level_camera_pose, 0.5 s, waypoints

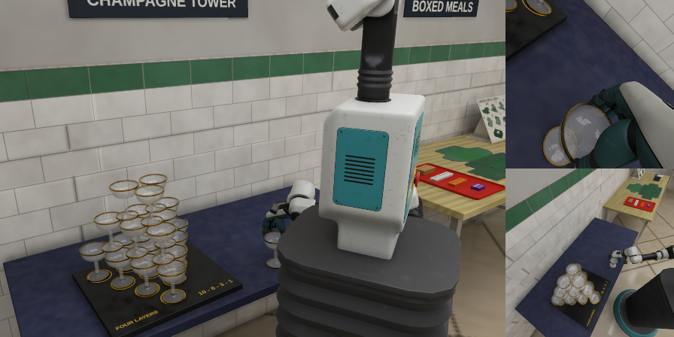R 78 722 1326, 0 100 0, -64 0 77, 80, tips 15 1 126, 21 96 127, 4 97 125, -12 94 122, -28 95 107. Base. Camera 825, 0 33 94, 100 0 0
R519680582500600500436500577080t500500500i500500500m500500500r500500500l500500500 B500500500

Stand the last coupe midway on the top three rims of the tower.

R519674581500600500436500577064t500532500i499480501m500485499r500495500l500499500
